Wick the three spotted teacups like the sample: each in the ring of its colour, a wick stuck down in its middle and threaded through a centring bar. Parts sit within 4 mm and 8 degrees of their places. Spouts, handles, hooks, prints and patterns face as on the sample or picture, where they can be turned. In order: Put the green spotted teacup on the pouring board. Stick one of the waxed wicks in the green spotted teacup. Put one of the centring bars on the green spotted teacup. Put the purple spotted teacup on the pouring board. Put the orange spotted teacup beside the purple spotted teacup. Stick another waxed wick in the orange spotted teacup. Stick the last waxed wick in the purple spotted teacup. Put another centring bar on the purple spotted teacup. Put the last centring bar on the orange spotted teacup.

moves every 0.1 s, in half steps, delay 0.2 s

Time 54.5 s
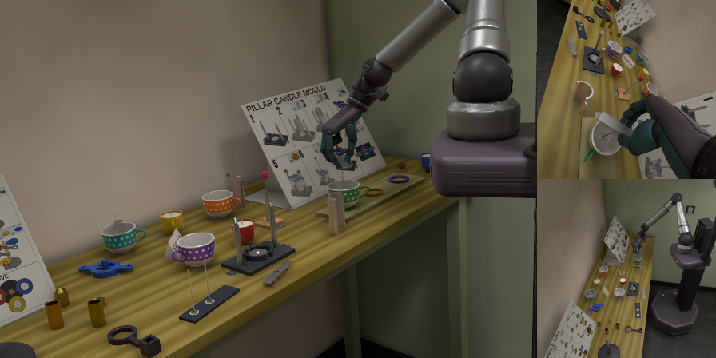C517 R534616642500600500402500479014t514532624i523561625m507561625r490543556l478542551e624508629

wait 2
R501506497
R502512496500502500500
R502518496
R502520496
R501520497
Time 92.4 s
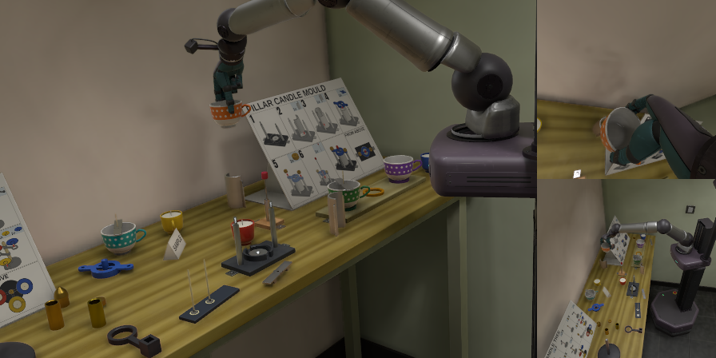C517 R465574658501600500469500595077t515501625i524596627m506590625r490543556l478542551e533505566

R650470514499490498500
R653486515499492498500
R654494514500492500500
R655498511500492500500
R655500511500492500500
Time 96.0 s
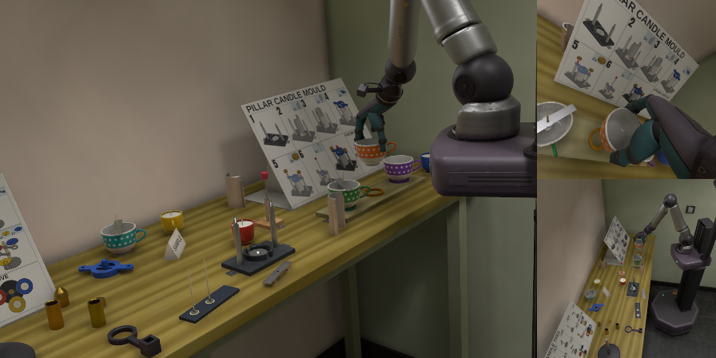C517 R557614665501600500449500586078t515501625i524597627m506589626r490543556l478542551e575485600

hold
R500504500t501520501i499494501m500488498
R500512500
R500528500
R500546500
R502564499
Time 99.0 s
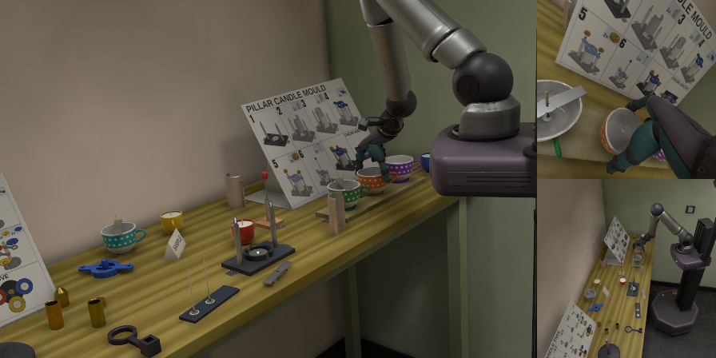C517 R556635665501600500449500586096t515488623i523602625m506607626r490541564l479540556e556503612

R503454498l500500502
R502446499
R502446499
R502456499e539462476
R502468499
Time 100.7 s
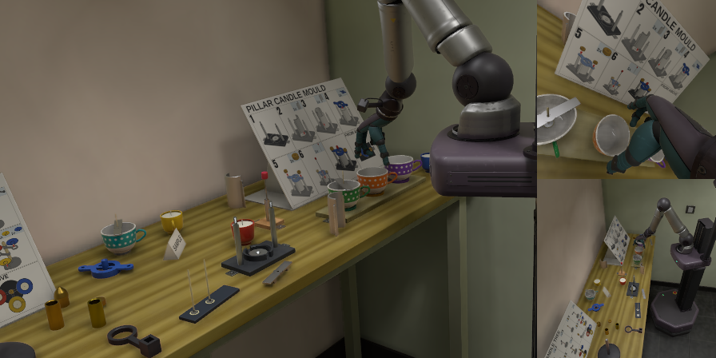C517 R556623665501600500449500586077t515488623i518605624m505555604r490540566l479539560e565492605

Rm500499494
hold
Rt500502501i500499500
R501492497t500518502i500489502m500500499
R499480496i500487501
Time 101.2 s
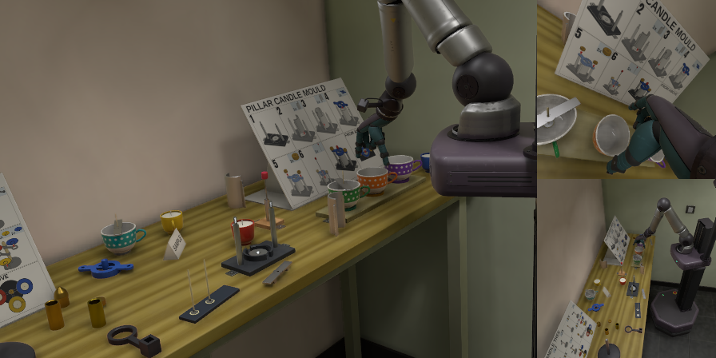C517 R556623665501600500449500586072t515488623i515605624m506544576r490540566l479539560e565492605

R488464482500498500500i500486500
R474450462500494500500t500510500i500489500
R455448434500488500500t500513500i500487500
R437452410500484500500t500513500i500487500
R424464392501482502500t500510500i500488500e510464411
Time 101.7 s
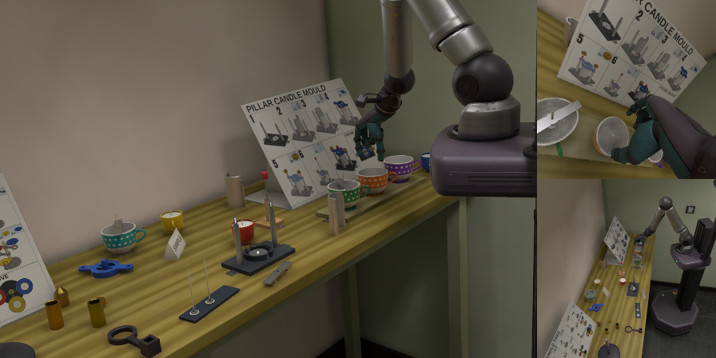C517 R555619663500600500448500585043t515507625i515587625m506544575r490540566l479539560e567489601

R415474381501480502500t500508500i500488500
R411484376501480502500t500509500i500488500
R410492375500480500500t500510500i500495500e464494397
R410496375500480500500t500505500i500496500e452502387
R412500374500480500500t500501499e450510377
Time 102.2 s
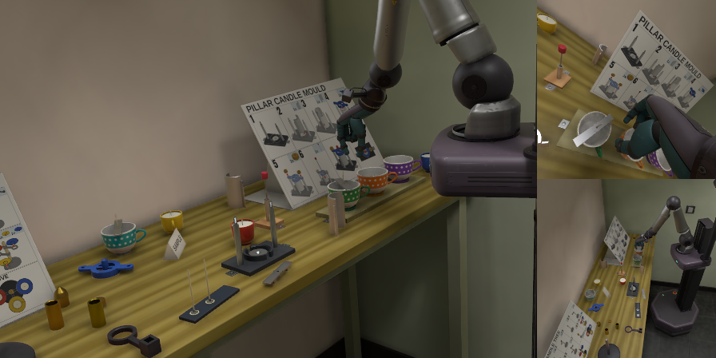C517 R540612643500600501438499579016t515524625i515567626m506543575r490540566l479539560e568482584

R410498375501480502500t501507498i501490498m500500498r500500499l500500499e457516372
R409498373501480502500t500502500i500499500m500500499r500500501l501500500e466520368
R409498373501478502500m500500501r500500501l501500500e476524369
R409498373499478503500m500500501l500500501e486528372
R409498373499478503500e495530378
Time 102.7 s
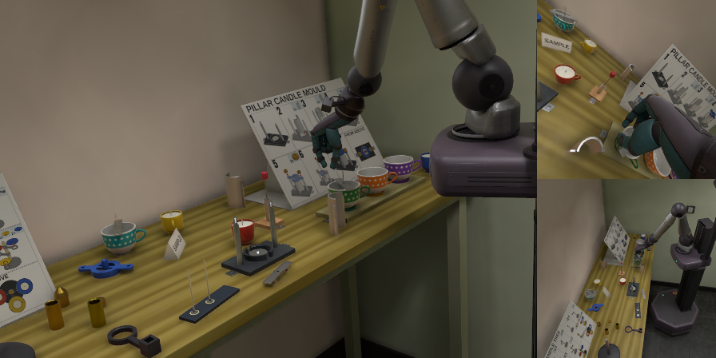C517 R522612620500600501429499570003t516533624i516559625m506543573r490540565l479539559e559484561

R410498375501480502500e502530390
R410498375501480502500e508528405
R410500375501480502500e512524422
R411500376499480503500
R411500376499480503500
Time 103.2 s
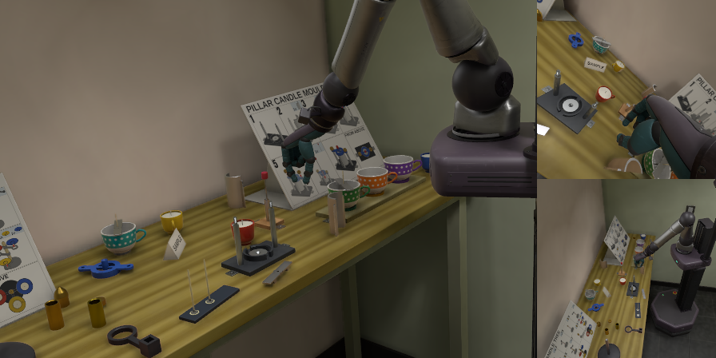C517 R504611596499600502420498560007t515531625i516562626m506544574r490540566l479539560e558489538

R411498376499480503500
R411498376501478502500
R411498376501478502500
R410498375499480503500
R410500375499480503500
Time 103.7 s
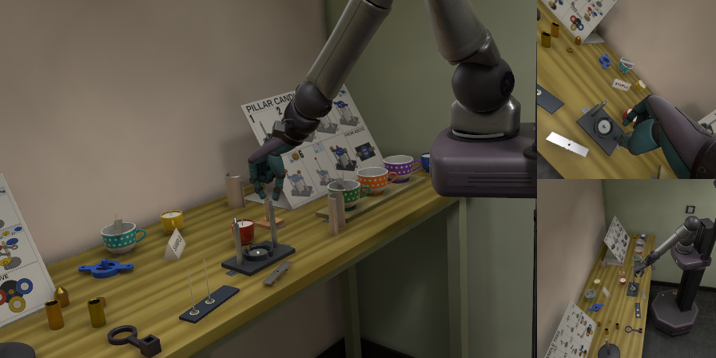C517 R486612572498600502412497548007t515531625i516562626m506544574r490540566l479539560e559492530

R410500378499480503500e467522498
R414506380499480503500e461528495
R416512383498480501500e456536492
R428520397498482501500e454540490
R440526415498486501500e456540492
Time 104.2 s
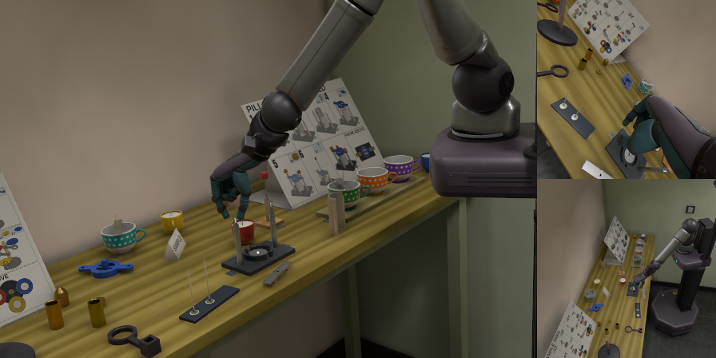C517 R467612548496600502407496536007t515531625i516562626m506544574r490540566l479539560e554495530

R457528440499490503500e463536491
R473528460499492503500e472532487
R485524478e481526486
R493520490e488520486
R499514496e493514490
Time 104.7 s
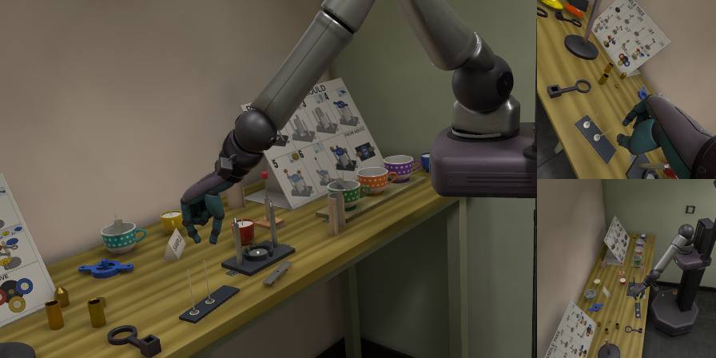C517 R455617532496600502404495527007t515531625i516562626m506544574r490540566l479539560e546502529

R502508499500500500500e494510492
R503504501
hold
hold
hold
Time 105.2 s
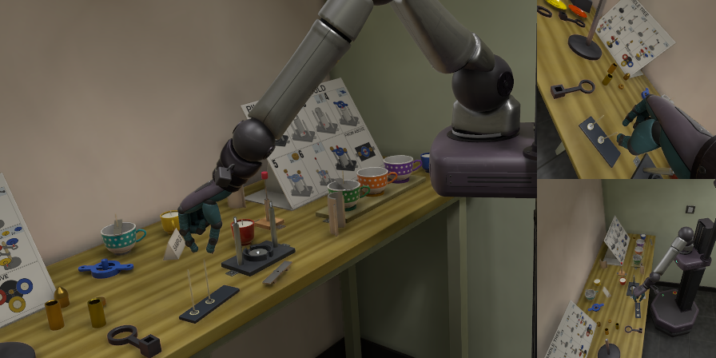C517 R454620530495600501404495526007t515531625i516562626m506544574r490540566l479539560e545505527

hold
hold
R502498503
hold
R503498505
hold
R504498502
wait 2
R503504501
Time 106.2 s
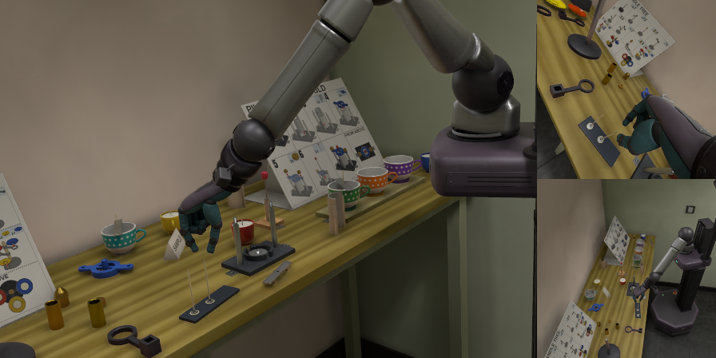C517 R454620531495600502404495526007t515531625i516562626m506544574r490540566l479539560e545505527

R501514502
R501526502
R502534499
R503534501
R503528501
R504522502
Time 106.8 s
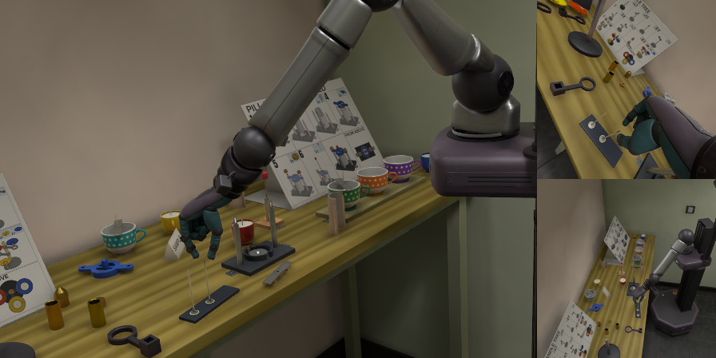C517 R454624531496600502403495526007t515531625i516562626m506544574r490540566l479539560e543507525

R503514501
R503510501
hold
hold
hold
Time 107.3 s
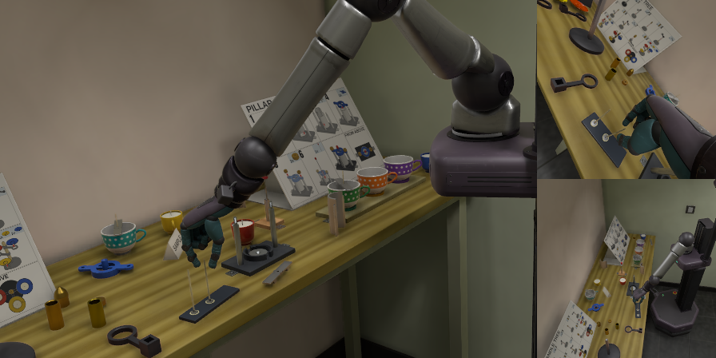C517 R454628531496600502404495526007t515531625i516562626m506544574r490540566l479539560e542511521

hold
Rt500506500i500495500
hold
Rt500506500i501494500
Rt500506500i501494500
Rt500505500i501494500
Rt500503499l500500499
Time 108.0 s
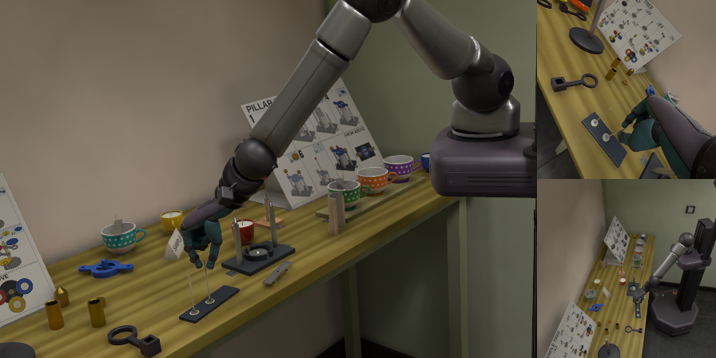C517 R454629531496600502404495526000t515537625i516558626m506543574r490540566l479539560e542512521

Rt500501499i500498499m500500499r500500499
Ri500499499
Ri500500499m500500499r500500498l500500499
Rm500500499
Ri500502500
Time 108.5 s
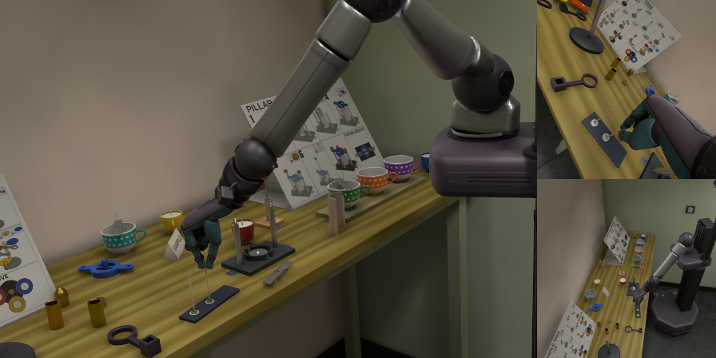C517 R454629531496600502404495526000t515538625i517552626m506544574r490540566l479539559e542512521

hold
hold
R501486502
R502470503
R506442508
R513416515e528436551
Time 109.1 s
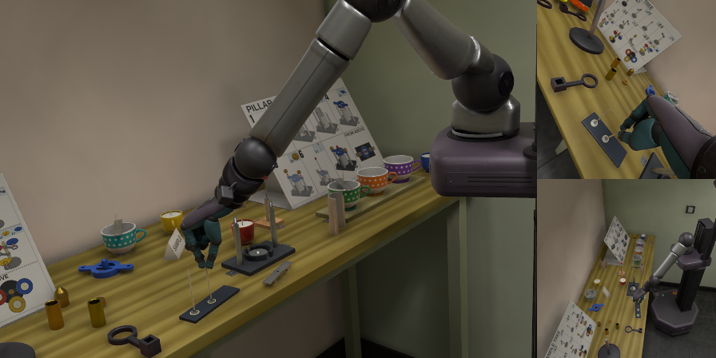C517 R454628530496600502404495526000t515537625i517552626m506544573r490540564l478539559e542511521

R527394533500502500500
R542386551500506500500
R561392575500508500500
R573406593500510500500
R583424608500510500500
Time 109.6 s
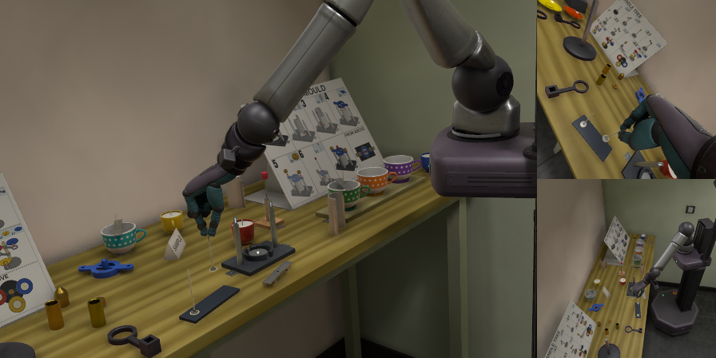C517 R458611536495600502404495528000t515537625i517552626m506544573r490540564l478539559e548499531

R589438616500510500500e578438561
R592450621500512500500e576446555
R593460623499512498500e574454552
R596470623499512498500e569460552
R597478625499512498500
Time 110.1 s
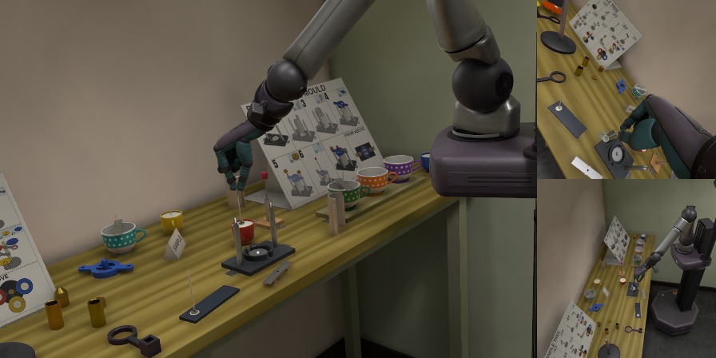C517 R474597557495600502406495534000t515537625i517552626m506544573r490540564l478539559e563485543

R597482625500510500500
R598486627500510500500
R598490627500510500500
R597494625500512500500
R594496620502510499500
